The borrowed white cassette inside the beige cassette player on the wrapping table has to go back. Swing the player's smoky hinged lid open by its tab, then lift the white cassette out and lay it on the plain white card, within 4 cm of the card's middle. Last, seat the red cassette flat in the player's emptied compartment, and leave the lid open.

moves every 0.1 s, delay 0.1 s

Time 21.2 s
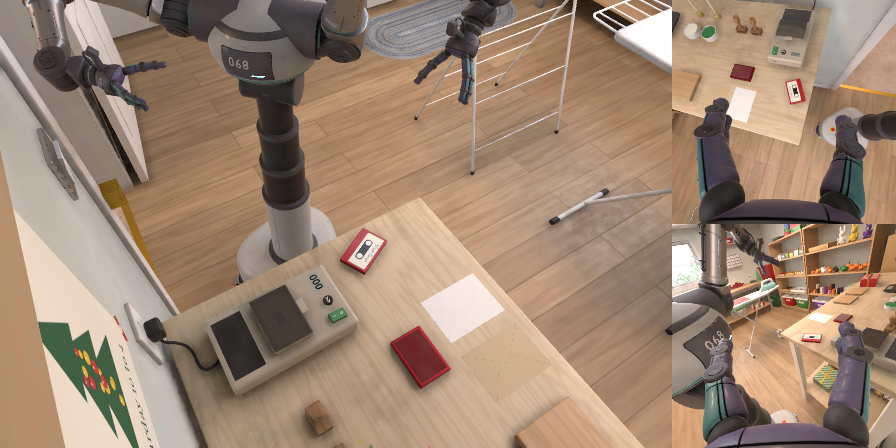C554 R418628419599507486485513402083t500450596i508549597m492549597e363608476 L547623410459573445434517573083t500550596i508451597m492451597e510580438

hold
R500502500 L500502500
R500508500e500508500 L500508500e500508500
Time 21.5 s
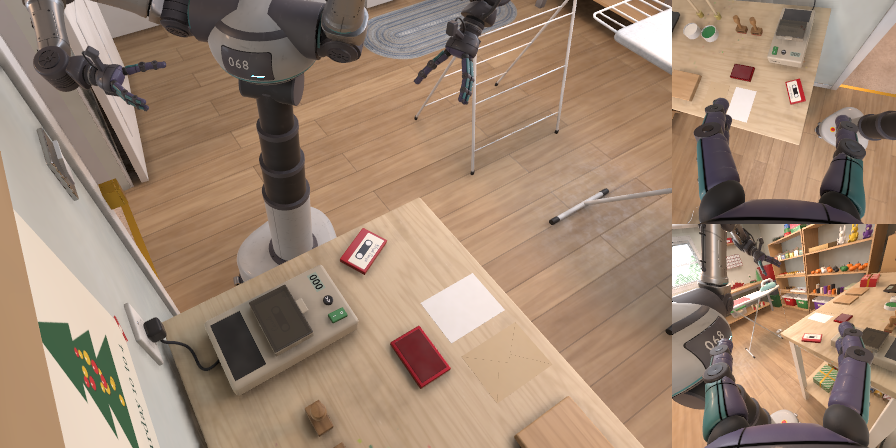C554 R418629419599507486485513402083t500450596i508549597m492549597e363608476 L547623410459573445434517573083t500550596i508451597m492451597e510580438

R500516500e500517500 L500516500e500517500
R500522500e500522500 L500522500e500522500
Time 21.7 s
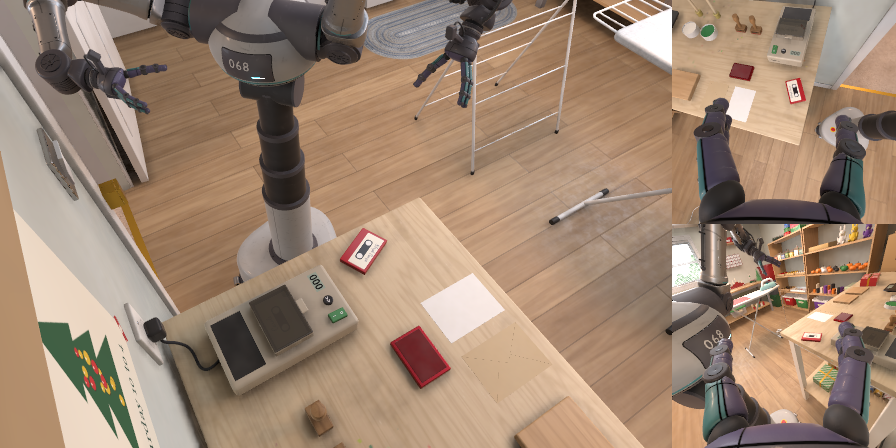C554 R418632419599507486485513402083t500450596i508549597m492549597e363612476 L547627410459573445433517573083t500550596i508451597m492451597e510583438

R500526500e499523499 L500526500e501522499
R500524500e500522499 L500524501e501521499
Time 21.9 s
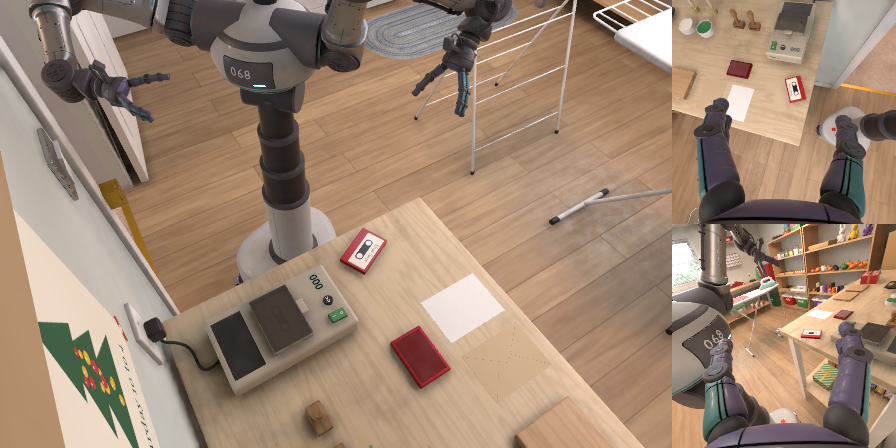C554 R418638418599507486485513402083t500450596i508549597m492549597e363617475 L547633410459573445433517573083t500550596i508451597m492451597e511588438

R500521500e500521500 L500521501e500521499
R500519501e500520501 L500519500e500521500
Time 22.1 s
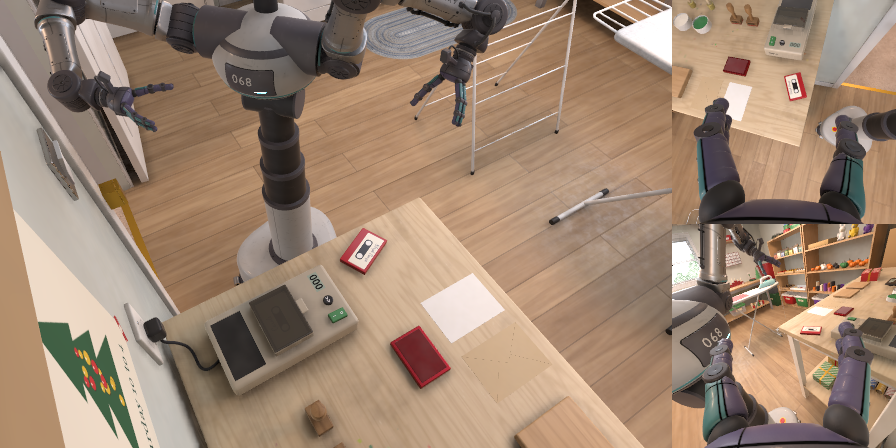C554 R418643418599507486485513402083t500450596i508549597m492549597e363621475 L547637410459573445434517573083t500550596i508451597m492451597e511593438

R500520501e500521500 L500520500e500521500
R500520500e500521500 L500520500e500521500
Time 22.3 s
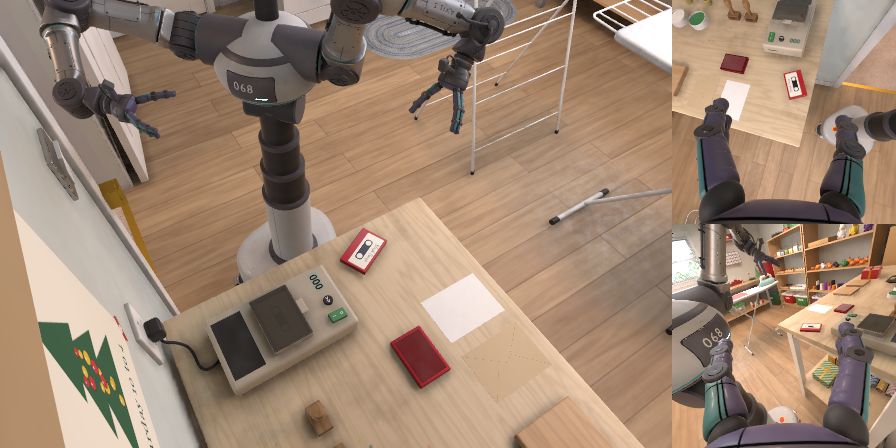C554 R418647419599507486485513402083t500450596i508549597m492549597e363626476 L547642410459573445434517573083t500550596i508451597m492451597e511597438

R500519500e500520500 L500520500e500521501
R500515500e501519501 L500515500e499520502
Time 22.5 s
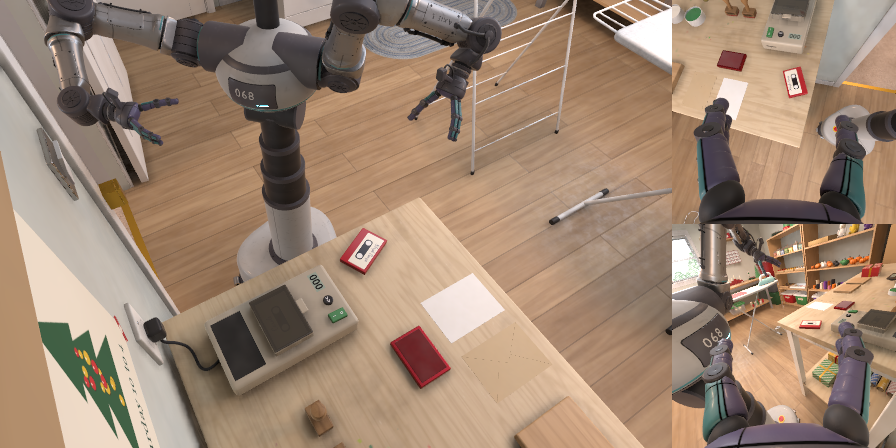C554 R418652419599507486485513402083t500450596i508549597m492549597e363630476 L547646410459573445433517573083t500550596i508451597m492451597e511602438

R501508500e501512501 L500508501e499513502
hold
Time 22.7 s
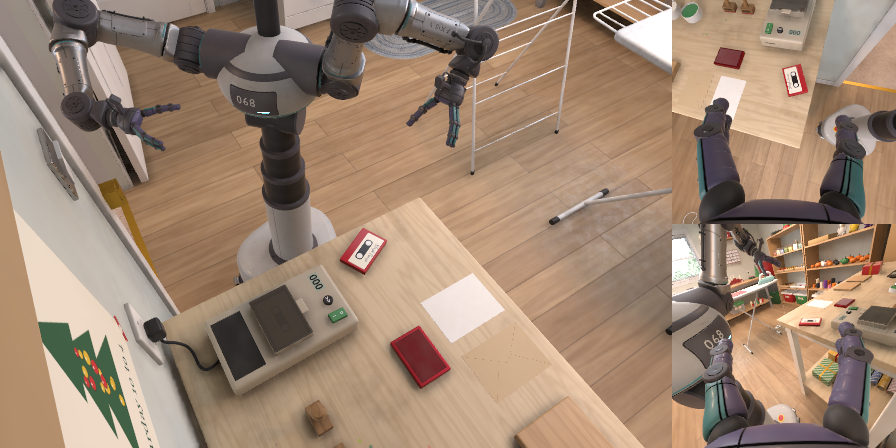C554 R418654419599507486485514402083t500450596i508549597m492549597e363633476 L547648410459573445434517573083t500550596i508451597m492451597e510605438

L500500500
hold
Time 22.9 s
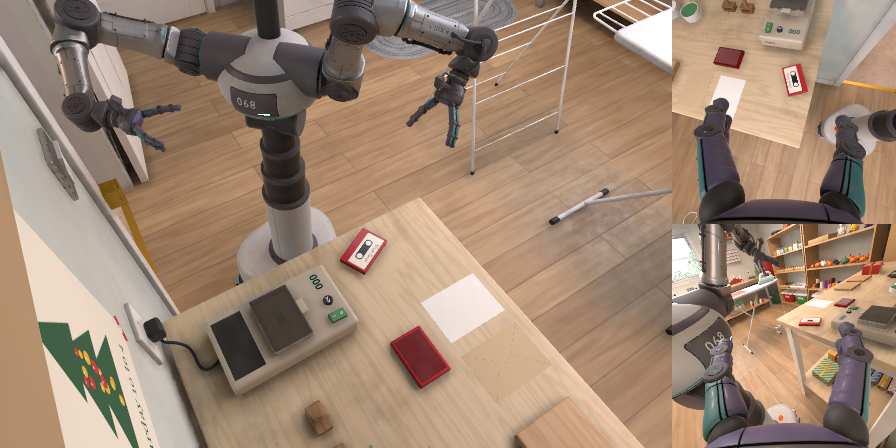C554 R418654419599507486485513402083t500450596i508549597m492549597e363633476 L547648410459573445434517573083t500550596i508451597m492451597e510605438

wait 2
L501500501
L501502503500499499500
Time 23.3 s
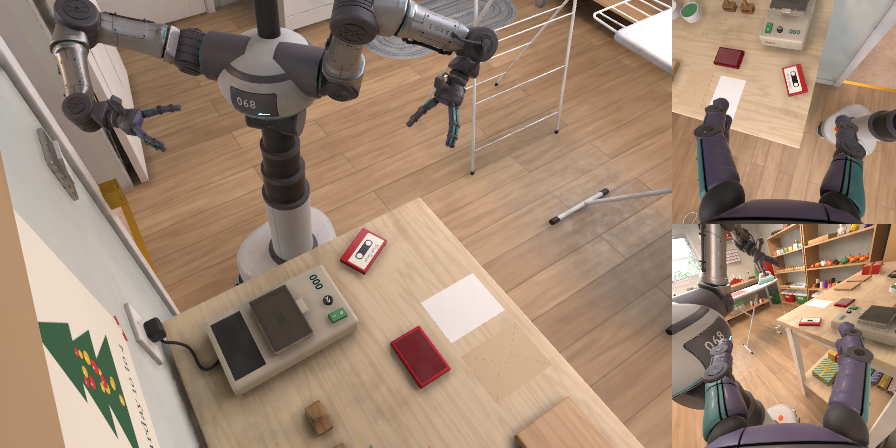C554 R418654419599507486485513402083t500450596i508549597m492549597e363633476 L547648410459573445434517573083t500550596i508451597m492451597e510605438

L502505502499500495500
L503506492494505490500e499498503
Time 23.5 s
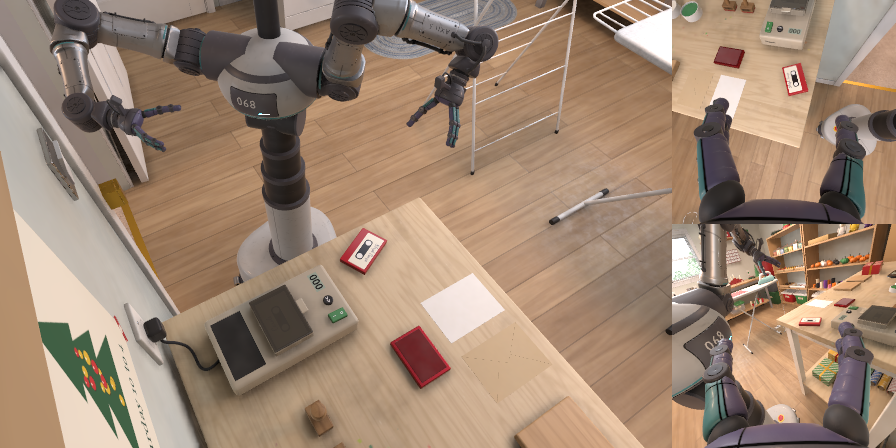C554 R418654419599507486485513402083t500450596i508549597m492549597e363633476 L547649411460573445433518572083t500550596i508451597m492451597e510605438

L503505477488510485500e500499502
L502503464483514481500e500501498
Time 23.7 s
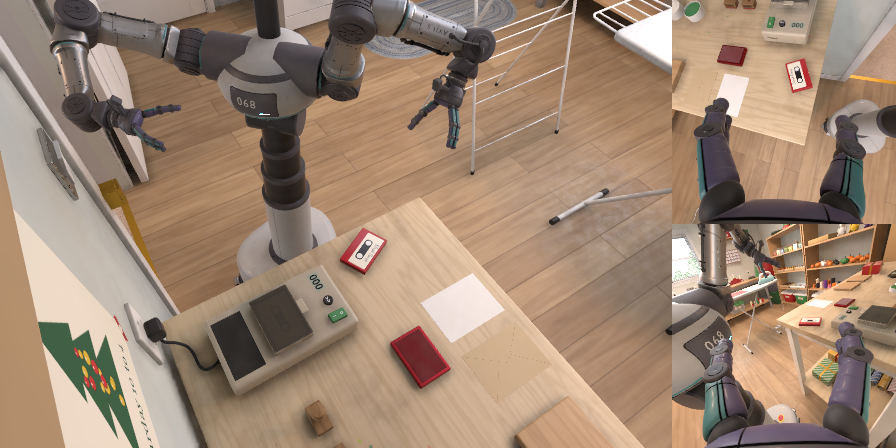C554 R418654418599507486485513402083t500450596i508549597m492549597e363633476 L548650408464574443439528574083t500550596i508451597m492451597e510605439

L499501453480517477500e500503495
L495498446477518475500e499503494
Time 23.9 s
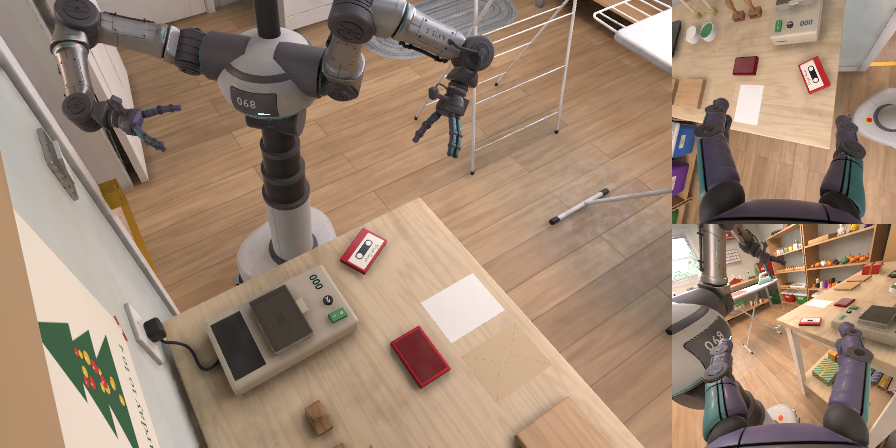C554 R418654419599507486485513402083t500450596i508549597m492549597e363633476 L548651399468571437454547575083t500550596i508451597m492451597e510605438

L490495441474518473500e499503493
L485492437472517471500e498503493
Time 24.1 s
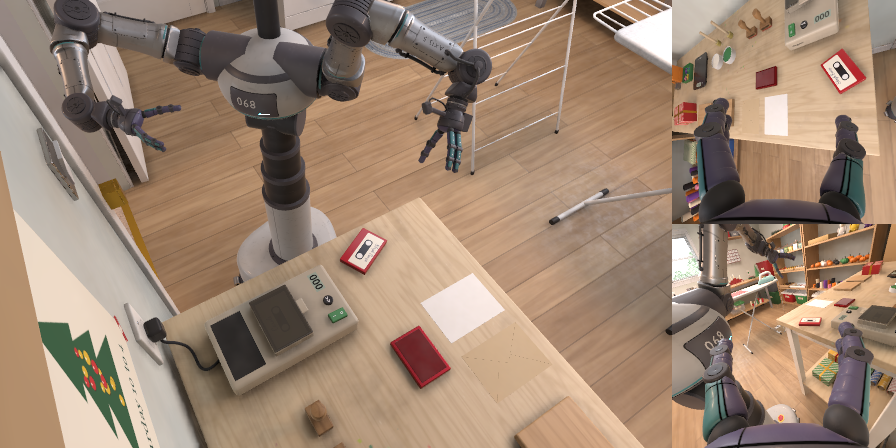C554 R418654418599507486485513402083t500450596i508549597m492549597e363633476 L547650386473565429475567570083t500550596i508451597m492451597e510606436

L478489436471514471500e498504493
L471487438471511472500e497504493
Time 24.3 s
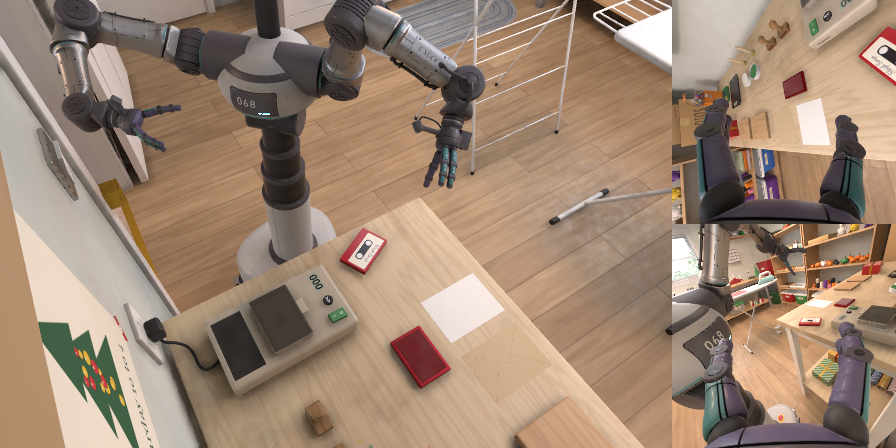C554 R418654418599507486485513402083t500450596i508549597m492549597e363633476 L544648372477554419500583556083t500550596i508451597m492451597e509607435

L465485442473507474500e496504493
L460486448477504476500e496504494
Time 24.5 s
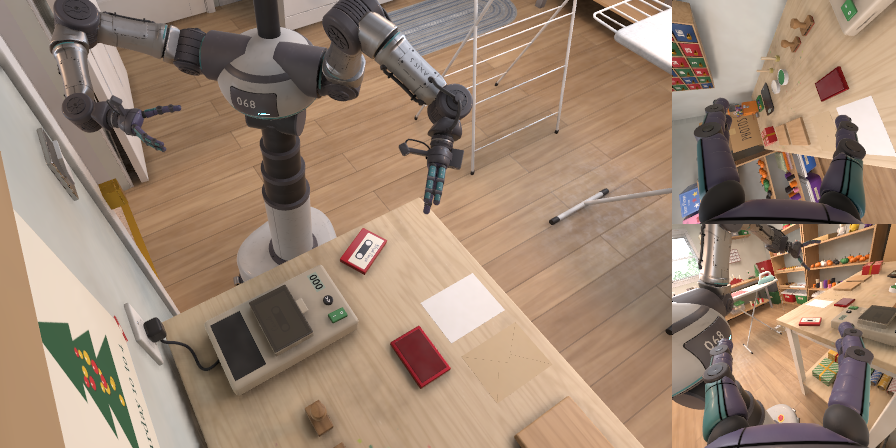C554 R418654418599507486485513402083t500450596i508549597m492549597e363633476 L537645358481541411522590537083t500550596i508451597m492451597e508608433

L456488456482501478500e496504494
L452492464488499481500e495504495
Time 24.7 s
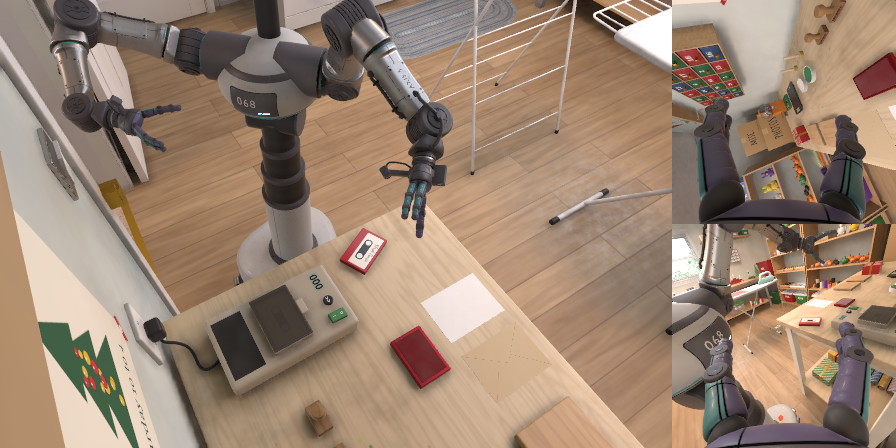C554 R418654418599507486485513402083t500450596i508549597m492549597e363633476 L529642347485530406538590522083t500550596i508451597m492451597e508609432

L448498473495499485500e495504495
L452513482504499492500e502506492
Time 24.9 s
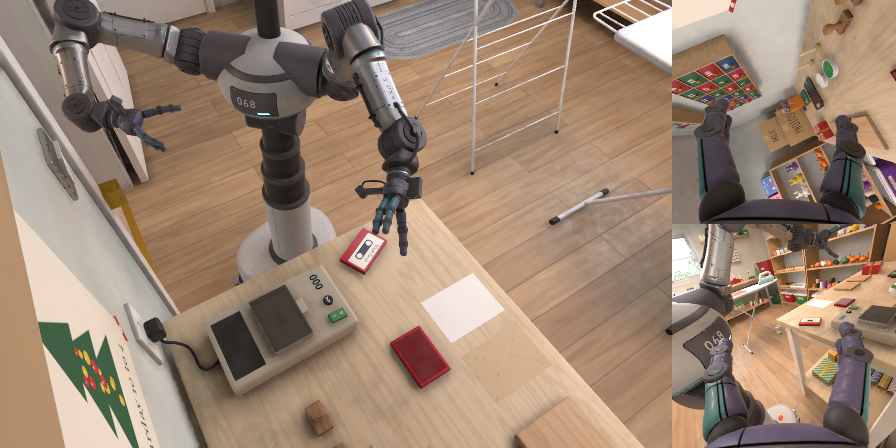C554 R418654418599507486485513402083t500450596i508549597m492549597e363633476 L518640340490525404550585517083t500550596i508451597m492451597e506610430

L467539491515499505500e519512486
L482558499523499517500e534519482
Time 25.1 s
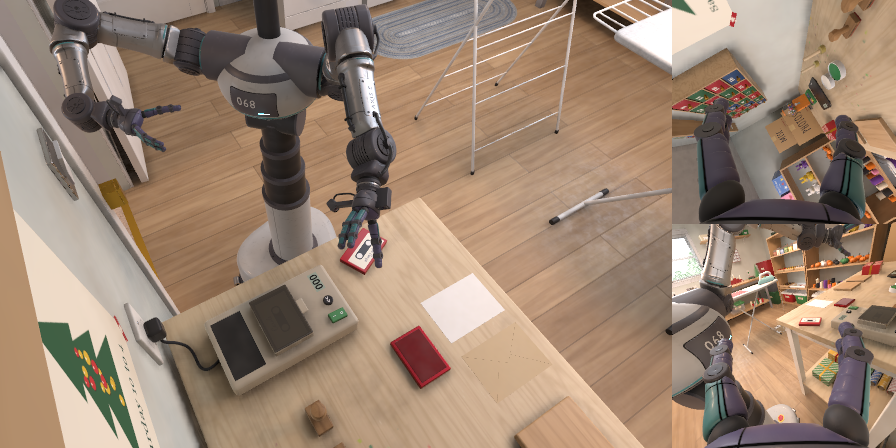C554 R418654419599507486485513402083t500450596i508549597m492549597e363633476 L508645336492531405552583522083t500550596i508451597m492451597e510612427

L488557505525501522500
L487546510523503523500
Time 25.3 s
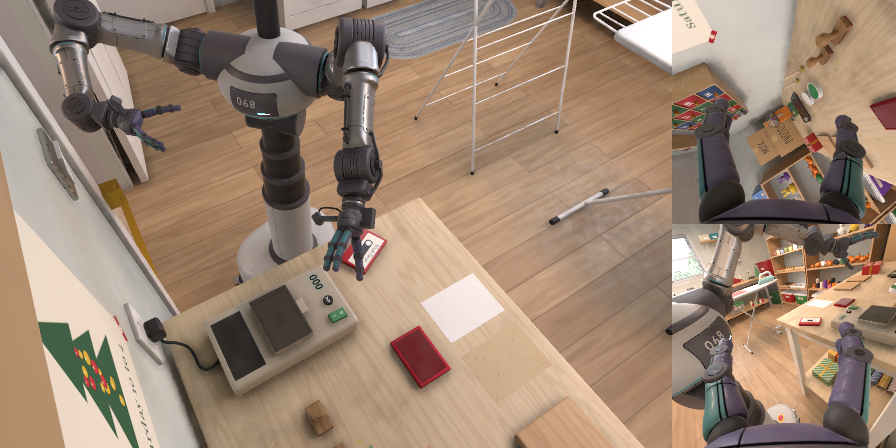C554 R418654418599507486485513402083t500450596i508549597m492549597e363633476 L505659337486546412538584538083t500550596i508451597m492451597e518617424

L486533513520505522500e536525492
L486521513516507522500e532524495
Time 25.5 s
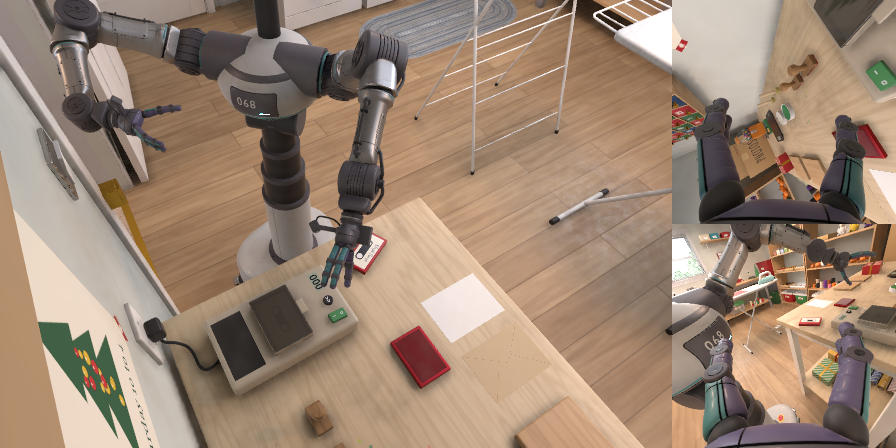C554 R418654418599507486485513402083t500450596i508549597m492549597e363633476 L502668339475556421525582551083t500550596i508451597m492451597e526622422

L488510512512508521500e529523498
L491502511509508519500e525520500
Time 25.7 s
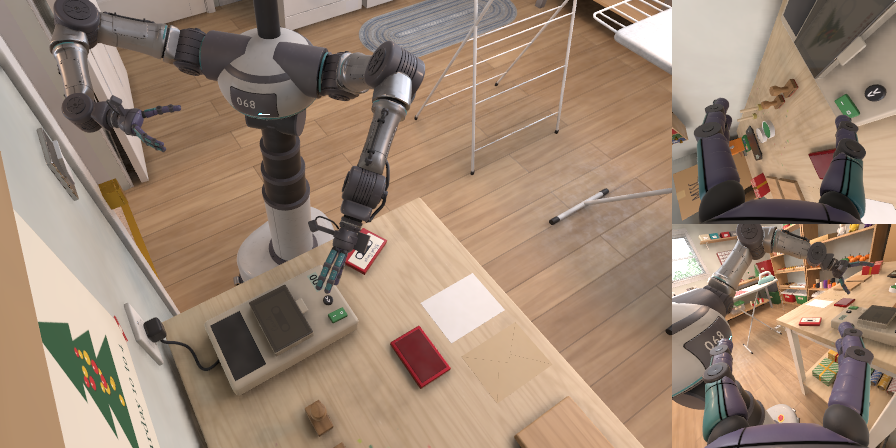C554 R418654418599507486485513402083t500450596i508549597m492549597e363633476 L499672342461559429514580558083t500550596i508451597m492451597e532627422

L494498510506507517500e520517502
L497495508504506514500
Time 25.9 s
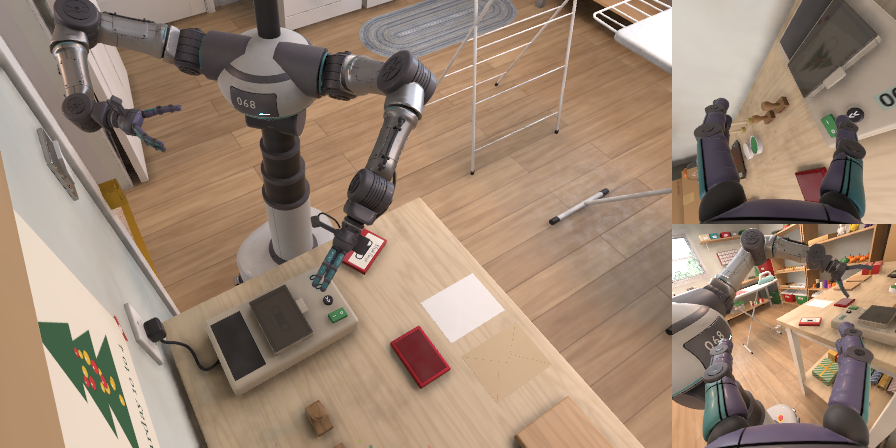C554 R418654418599507486485513402083t500450596i508549597m492549597e363633476 L497672344449556435507578562083t500550596i508451597m492451597e537631422

L498494506502505511500
L500495503501503508500
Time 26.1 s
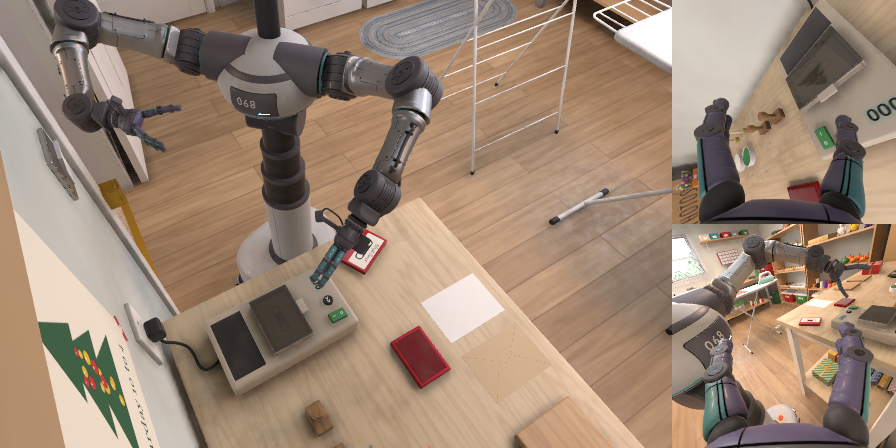C554 R418654418599507486485513402083t500450596i508549597m492549597e363633476 L496670346441552438502577564083t500550596i508451597m492451597e540634423

L500498502
L500499501
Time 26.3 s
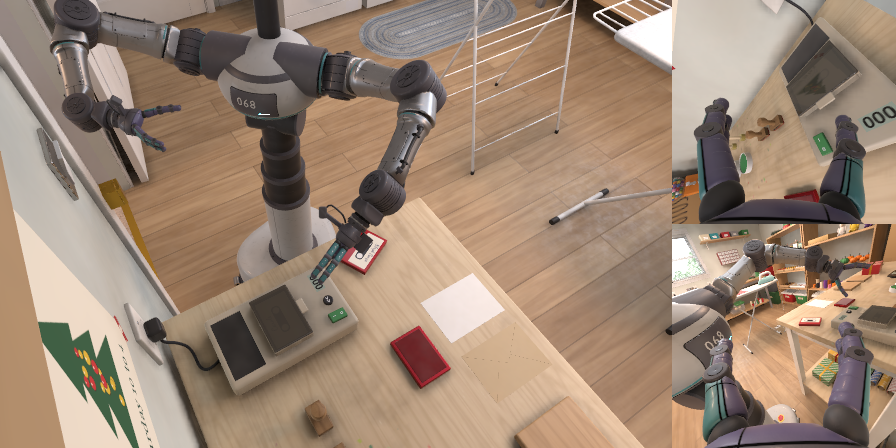C554 R418654418599507486485513402083t500450596i508549597m492549597e363633476 L496670346437549440499577564083t500550596i508451597m492451597e541635423

L500500500500500500500
hold
